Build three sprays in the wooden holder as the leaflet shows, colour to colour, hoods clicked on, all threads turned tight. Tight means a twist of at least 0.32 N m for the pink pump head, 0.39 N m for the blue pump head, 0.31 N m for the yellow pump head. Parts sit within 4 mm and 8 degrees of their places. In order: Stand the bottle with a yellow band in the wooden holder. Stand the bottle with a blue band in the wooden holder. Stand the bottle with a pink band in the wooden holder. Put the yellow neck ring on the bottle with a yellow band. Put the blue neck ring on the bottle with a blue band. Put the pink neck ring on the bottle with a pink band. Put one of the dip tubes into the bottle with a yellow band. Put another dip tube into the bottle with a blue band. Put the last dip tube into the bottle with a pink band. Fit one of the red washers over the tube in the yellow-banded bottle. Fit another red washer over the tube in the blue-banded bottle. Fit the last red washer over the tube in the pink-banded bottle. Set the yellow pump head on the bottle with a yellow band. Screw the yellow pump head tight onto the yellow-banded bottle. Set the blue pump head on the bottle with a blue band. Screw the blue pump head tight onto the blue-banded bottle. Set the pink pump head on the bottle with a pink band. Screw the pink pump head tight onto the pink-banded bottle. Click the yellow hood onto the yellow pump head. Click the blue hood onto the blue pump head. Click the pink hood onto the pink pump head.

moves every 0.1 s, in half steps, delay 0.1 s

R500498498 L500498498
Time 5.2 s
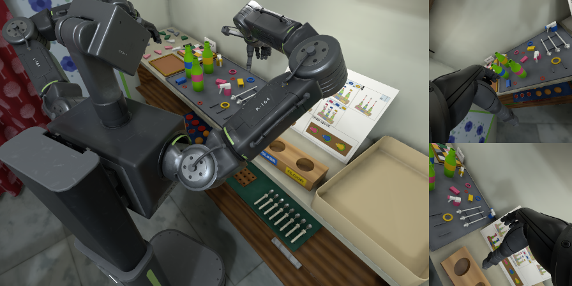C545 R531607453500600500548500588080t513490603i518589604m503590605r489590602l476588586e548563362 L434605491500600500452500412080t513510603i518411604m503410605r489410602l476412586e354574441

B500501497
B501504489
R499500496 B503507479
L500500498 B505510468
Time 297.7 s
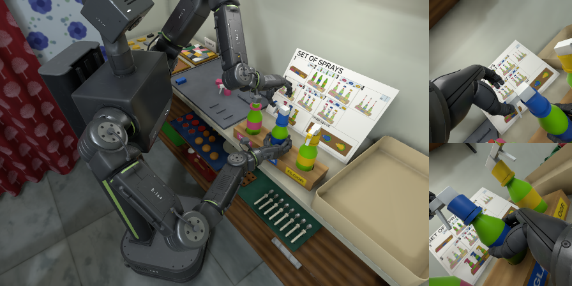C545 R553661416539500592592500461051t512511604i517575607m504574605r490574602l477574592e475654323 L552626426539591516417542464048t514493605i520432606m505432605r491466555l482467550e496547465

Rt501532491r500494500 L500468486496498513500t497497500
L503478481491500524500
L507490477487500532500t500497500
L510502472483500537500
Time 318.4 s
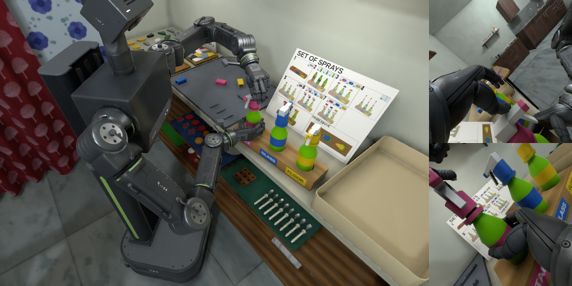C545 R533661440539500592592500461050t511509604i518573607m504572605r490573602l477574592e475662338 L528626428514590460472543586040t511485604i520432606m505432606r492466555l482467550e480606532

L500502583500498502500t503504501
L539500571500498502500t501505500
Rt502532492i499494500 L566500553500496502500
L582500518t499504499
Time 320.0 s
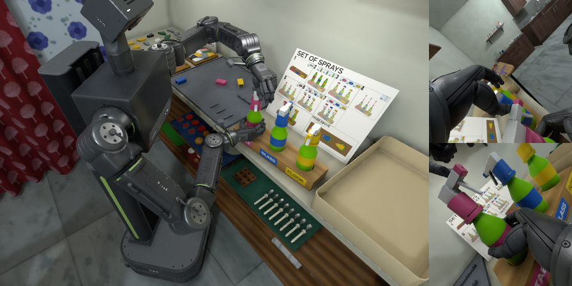C545 R533661440539500592592500461050t512510604i518574607m504572605r490573602l477574592e475662338 L537624425516591462465542584043t511488604i520432606m505432606r492466555l482467550e490605527

L492486511508468511500t501501500
L492494513510462513500
L494498515510460513500t499501500
L494500517512460512500
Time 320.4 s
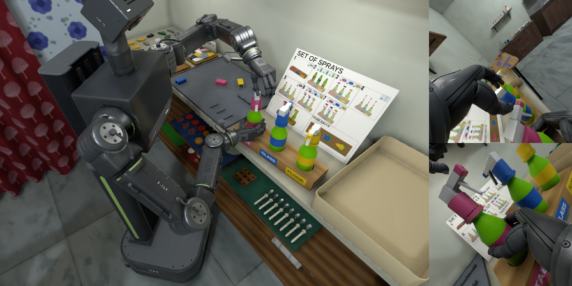C545 R533661440539500592592500461050t512510605i518574607m504573605r490573602l477574592e475662338 L536622428516594470446534577044t513489604i520432606m505432606r492466555l482467550e490603527

L494500515510462513500
Rt501531492i500493500m500484498r500494499 L496500511507474509500
hold
hold
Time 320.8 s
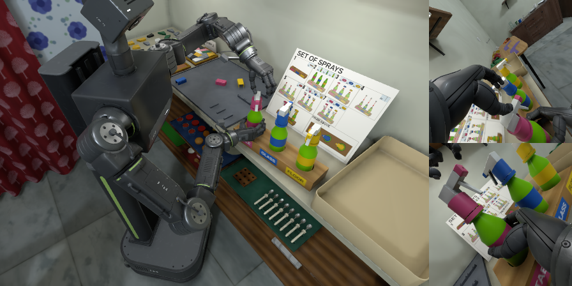C545 R533661440539500592592500461050t512511604i518574607m504573605r490573602l477574592e475662338 L536622431515596478430526566044t513489604i520432606m505432606r492466555l482467550e491602526

L498498498502498500500
hold
hold
L496500499
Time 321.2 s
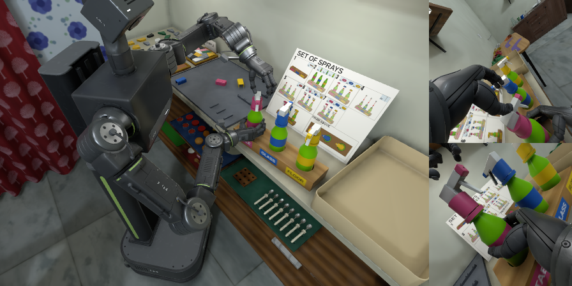C545 R533661440539500592592500461050t513511604i518574607m503573605r490574602l477574592e475662338 L536622431515597479429525565044t513489604i520432606m505432606r492466555l482467550e491602526

hold
L496500501500498500500
L497500505503486504500
L496500511507474509500
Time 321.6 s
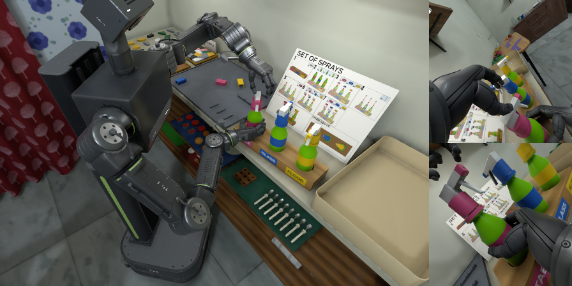C545 R533661440539500592592500461050t513511604i518574607m503573605r490574602l477574592e475662338 L536622431515597479427525564044t513489604i520432606m505432606r492466555l482467550e491602526

L494500515510464513500
L494502517512462514500e521480481
L494502517512460512500e520474483
L492502517512460512500e519470481
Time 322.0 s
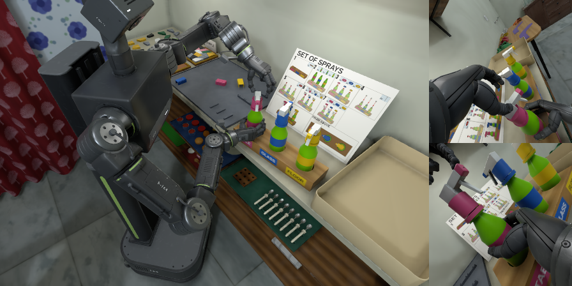C545 R533661440539500592592500461050t513511604i518574607m503573605r490574602l477574592e475662338 L535623435511599488413515547044t513489604i520432606m505432606r492466555l482467550e494599523

L492502517512460514500e519464479
L492502517512460514500e509440480
L494502517510462515500e499420478
L496500515510464511500e493414479
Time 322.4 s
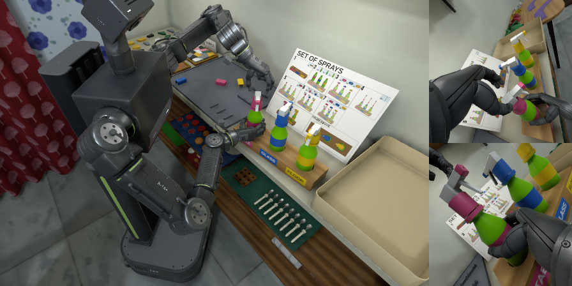C545 R533661440539500592592500461050t513511604i518574607m503573605r489574602l477574592e475662338 L534624438504600496403504525044t513489604i520432606m505432606r492466555l482467550e496590520

L496500511507476507500e493440483
hold
hold
L498498500
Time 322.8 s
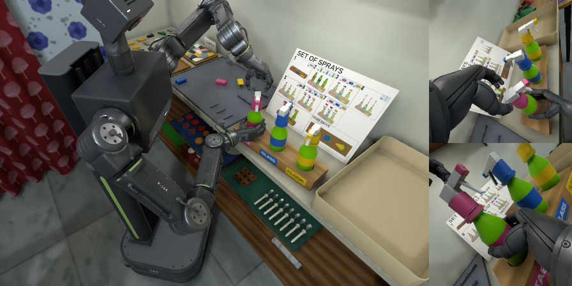C545 R533661440539500592592500461050t513511604i518574607m503573605r489574602l477574592e475662338 L533624440501600500401501514044t513489604i520432606m505432606r492466555l482467550e495582518

hold
L500500498t500497501i500503500m500503500
L503514491502498502500t500495501i500505500m500506500e508490489
L506528487t500495500i500505500e511484482
L504534489505496503500t499495500i500506500m500506500e513482480
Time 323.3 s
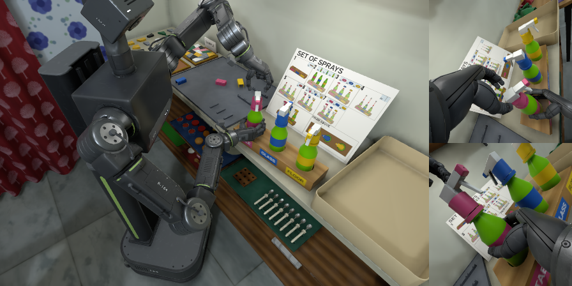C545 R533661440539500592592500461050t513511604i518574607m503573605r489574602l477574592e475662338 L534626440500600500401500514037t513486605i520436606m505436606r492466555l482467550e496581517

L501532494504496501500t499495500i500506500m500506500e510486484
L498522498t500495500i500506500m500506500
L498510498t500495500i500506500m500506500
Lt500494500i500506500m500506500
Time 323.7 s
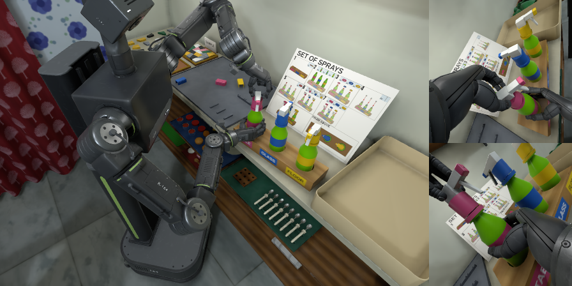C545 R533661440539500592592500461050t513511604i518574607m503573605r489574602l477574592e475662338 L535631439499600502401499512024t513480605i520443606m505443606r492466555l482467550e497579515

Lt500494500i500506500m500506500
Lt500500499i500507499m500506499
L498498498500504500500t501492498i500504499m500504498
L498500498500526502500t502479493i499508497m499508496r500499498l500500498e486506514
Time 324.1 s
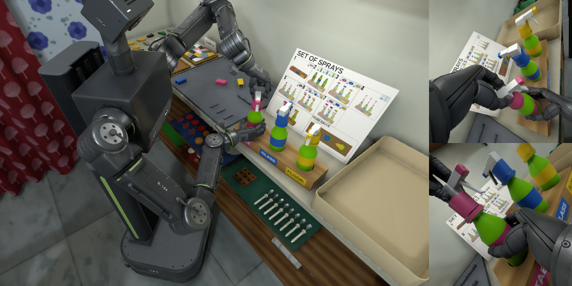C545 R533661440539500592592500461050t513511604i518574607m503573605r489574602l477574592e475662338 L535631439499600502401499512018t512479605i520449606m506448606r492466555l482467550e497579515

L498498498500552502500t504467487i498513495m499512494r500500497
L498498500498578502500t504465484i497516493m499515492l501500498
L498498500498594502500t503467485i497517493r500500498l501500498
L498498500498602502500r500500498
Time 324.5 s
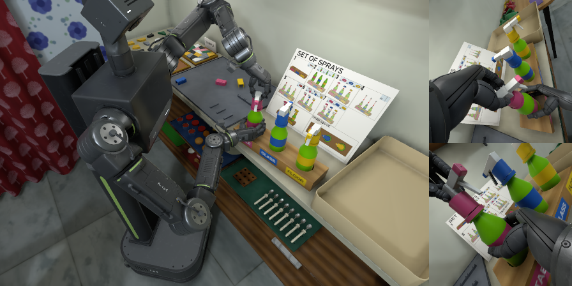C545 R533661440539500592592500461050t513511604i518574607m503573605r489574602l477574592e475662338 L535631439498600503410497544015t514476605i519448606m506449605r492466553l482467548e492585521

L498498498496604501500r500500498l500500498
L500498498496606501500
L500498498496606503500t500467485m498514493r500500498l500500498
L500496498496596503500
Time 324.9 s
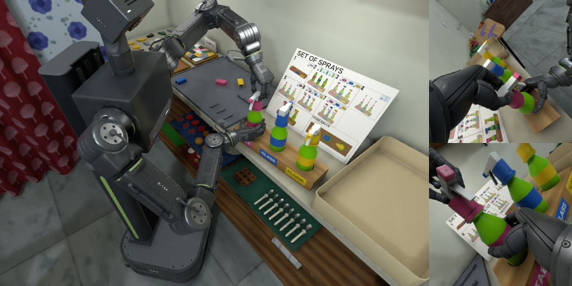C545 R533661440539500592592500461050t513511604i518574607m503573605r489574602l477574592e475663338 L535631439499600503454496589014t518476605i519447606m506451605r492466550l482467546e491590524

L498496498496586503500t495468485i498519492m499511494r500499498l500499498e529504479
L496498499498576502500t492469485i499521491m501510495
L496498499498568500500e530492473
L496496499498562500500t488470485i500521492m500509495r499499499l500499499
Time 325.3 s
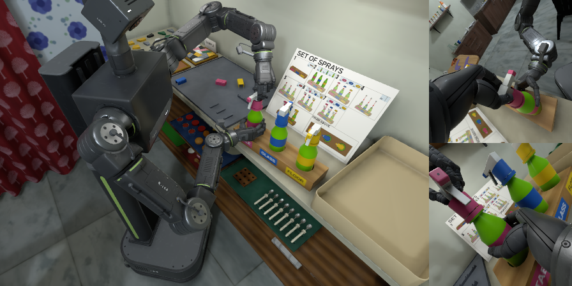C545 R533661440540500592592500460050t513511604i518574607m503573605r490574602l477574592e475662338 L535631439498600503504497600013t523474604i519445606m505452604r492466548l482466544e496591520

L496496499500556502500t485469485i498520493m499508496
L496496499500548502500
Rr501493500 L498498498500540502500t483468485m500506497r500499499
L498498498500528500500
